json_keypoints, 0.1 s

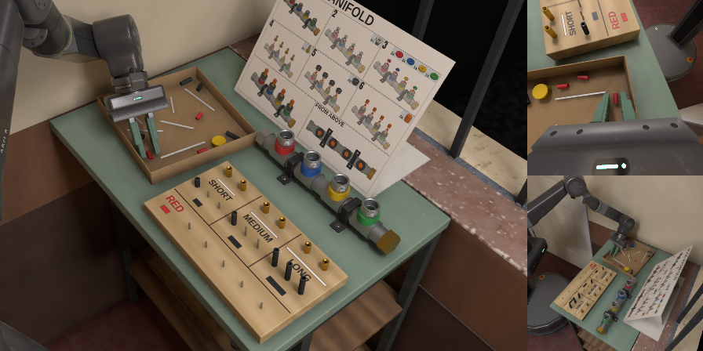R 615 123 20, -30 -45 -84, -83 55 0, 19. Base. Camera -67 -443 855, 63 29 -72, 47 -88 7
{"arm": {"points": [651.0, 177.0, 120.4, 630.8, 111.9, 19.7, 598.5, 133.3, 19.8]}, "base": [0.0, 0.0, 0.000]}

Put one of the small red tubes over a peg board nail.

{"arm": {"points": [650.9, 176.8, 120.5, 624.7, 115.9, 19.8, 604.6, 129.1, 19.8]}, "base": [0.0, -0.1, 0.000]}
